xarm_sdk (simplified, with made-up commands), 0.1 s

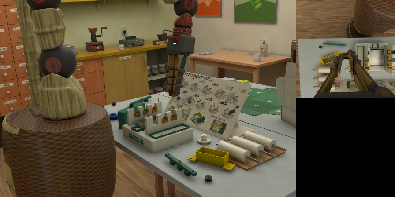R 369 -221 971, -23 -4 -97, -12 99 -1, 19. Base. Camera -219 -1152 1254, 44 85 -28, 88 -47 -6
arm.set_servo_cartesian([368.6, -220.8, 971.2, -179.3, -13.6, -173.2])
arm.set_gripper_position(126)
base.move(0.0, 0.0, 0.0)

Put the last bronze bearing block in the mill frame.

arm.set_servo_cartesian([356.9, -167.4, 968.4, -180.1, -14.0, -173.5])
arm.set_gripper_position(55)
